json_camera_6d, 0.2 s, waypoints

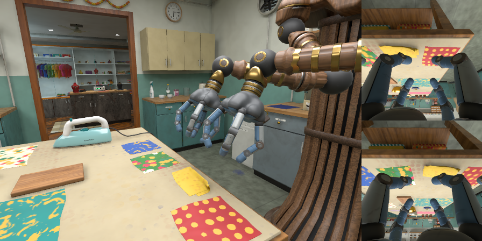R 41 48 730, -43 90 -4, -21 -14 -97, 77, tips 0 -48 178, 49 0 179, 0 48 179, -48 0 179. L 129 86 566, -42 91 -3, 88 40 -26, 77, tips 0 48 179, 48 0 179, 0 -48 179, -48 0 179. Camera 1211, -2 -97 -23
{"right": {"position": [0.041, 0.048, 0.730], "rotation": [0.880, 0.406, -0.248, -0.208, -0.141, -0.968], "gripper": 0.077, "thumb": [0.000, -0.048, 0.178], "index": [0.049, 0.000, 0.179], "middle": [0.000, 0.048, 0.179], "ring": [-0.048, 0.000, 0.179]}, "left": {"position": [0.129, 0.086, 0.566], "rotation": [0.220, 0.134, 0.966, 0.879, 0.402, -0.256], "gripper": 0.077, "thumb": [0.000, 0.048, 0.179], "index": [0.048, 0.000, 0.179], "middle": [0.000, -0.048, 0.179], "ring": [-0.048, 0.000, 0.179]}}

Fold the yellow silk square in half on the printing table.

{"right": {"position": [0.037, 0.027, 0.730], "rotation": [0.880, 0.405, -0.248, -0.209, -0.139, -0.968], "gripper": 0.077, "thumb": [0.000, -0.049, 0.178], "index": [0.048, 0.000, 0.179], "middle": [0.000, 0.048, 0.179], "ring": [-0.049, 0.000, 0.179]}, "left": {"position": [0.130, 0.066, 0.557], "rotation": [0.220, 0.133, 0.966, 0.881, 0.399, -0.255], "gripper": 0.077, "thumb": [0.000, 0.049, 0.179], "index": [0.048, 0.000, 0.179], "middle": [0.000, -0.048, 0.179], "ring": [-0.048, 0.000, 0.179]}}
